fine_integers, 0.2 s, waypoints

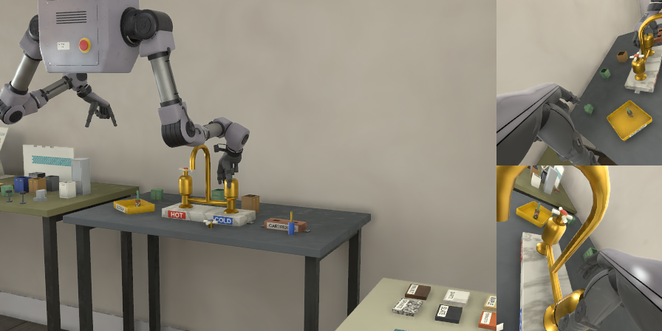R 443 -269 149, 1 0 -100, 70 72 0, 78, tips 17 0 124, 25 93 125, 5 93 125, -11 40 66, -27 38 59. L 414 304 358, 0 0 -100, -85 53 0, 71, tips 15 12 123, 26 -105 125, 5 -44 74, -11 -40 66, -27 -38 59. Base. Camera -1673 -1403 561, 89 44 -14, 44 -90 0
44335,-26886,14879,11832,29028,24,7807,1744,-44,12434,2467,9250,12536,500,9275,12550,-1130,4007,6612,-2707,3772,5934,41417,30395,35817,15197,-27482,46,7138,1484,1212,12302,2586,-10486,12463,500,-4366,7404,-1130,-3998,6577,-2709,-3781,5920,0,0,0

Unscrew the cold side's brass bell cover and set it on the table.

44083,-28903,15079,11472,29235,-77,7858,1444,-144,12434,2475,9233,12537,500,9344,12556,-1132,4006,6621,-2723,3802,5910,41433,30407,35789,15200,-27490,31,7143,1499,1271,12340,2607,-10486,12489,500,-4334,7388,-1136,-3997,6587,-2736,-3775,5929,6,42,2
